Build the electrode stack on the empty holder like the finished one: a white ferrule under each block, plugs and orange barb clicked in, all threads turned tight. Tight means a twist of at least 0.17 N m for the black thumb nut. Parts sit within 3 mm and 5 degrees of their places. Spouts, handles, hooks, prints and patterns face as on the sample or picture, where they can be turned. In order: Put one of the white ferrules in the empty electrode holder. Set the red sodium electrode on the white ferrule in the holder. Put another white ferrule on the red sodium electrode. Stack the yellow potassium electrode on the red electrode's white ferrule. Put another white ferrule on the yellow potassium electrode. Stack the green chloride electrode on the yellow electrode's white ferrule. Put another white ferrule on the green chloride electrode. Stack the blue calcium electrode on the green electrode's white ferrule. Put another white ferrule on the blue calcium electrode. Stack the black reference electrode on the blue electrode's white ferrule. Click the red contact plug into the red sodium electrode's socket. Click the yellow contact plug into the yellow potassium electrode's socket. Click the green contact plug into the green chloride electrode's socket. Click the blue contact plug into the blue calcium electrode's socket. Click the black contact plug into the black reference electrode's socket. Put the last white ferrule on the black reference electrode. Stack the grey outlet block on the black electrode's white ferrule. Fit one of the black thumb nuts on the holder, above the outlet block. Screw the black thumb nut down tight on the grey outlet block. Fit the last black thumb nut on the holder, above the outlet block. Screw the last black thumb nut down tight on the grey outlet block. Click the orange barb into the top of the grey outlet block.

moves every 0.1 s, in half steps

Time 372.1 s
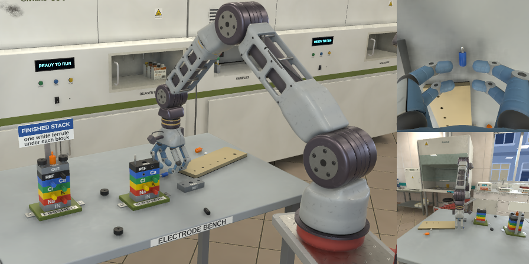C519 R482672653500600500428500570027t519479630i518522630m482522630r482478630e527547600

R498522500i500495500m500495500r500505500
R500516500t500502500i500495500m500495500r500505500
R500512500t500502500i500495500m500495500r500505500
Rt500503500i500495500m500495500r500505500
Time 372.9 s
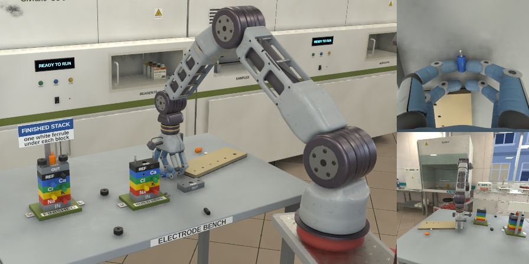C519 R482676653501600500428500570010t519486631i518512631m482510630r482490630e526549601

Ri500501500m500495500r500505500
Rt500501500i500499500m500499500r500501500
Rt500507497i500492496m500494496r500506496
Rt500511494i500485491m500488491r500512491
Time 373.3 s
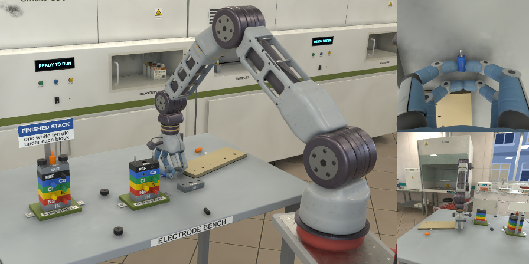C519 R482676653501600500428500570008t519487630i518511630m482506630r482494630e526549601

Rt500512492i500481488m500484488r500516488
Rt500511494i500482489m500485490
R500498500t500512494i500482489m500484490
R500488498
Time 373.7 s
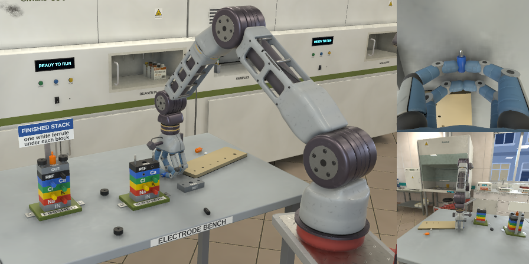C519 R482676653501600500428500570007t519487630i518510630m482506629r482494629e526549601

R500476494r500516489
R503458480500504500500
R508446460500514500500
R514446427500538500500
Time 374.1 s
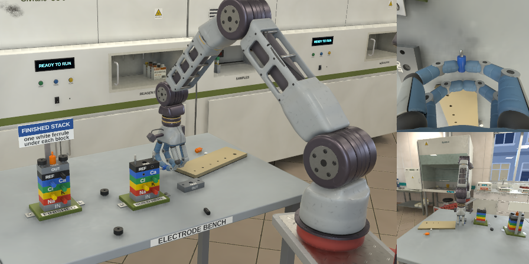C519 R483667647500600501434500575007t519488630i518510630m482506629r482494629e528542596

R518458395498564500500
R521472375498580500500
R524482371498586500500
R522488369500588500500
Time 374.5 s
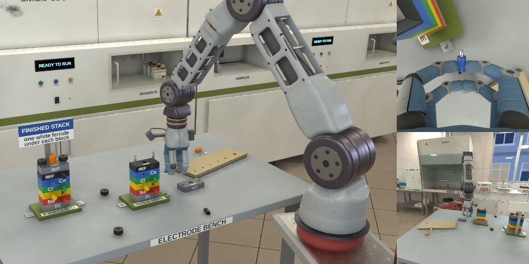C519 R488661621500600500485500599007t519488630i518510630m482506629r482494629e533529581

R520488367500588500500
R518488367498586500500
R516488369498586500500
R508488368498588500500
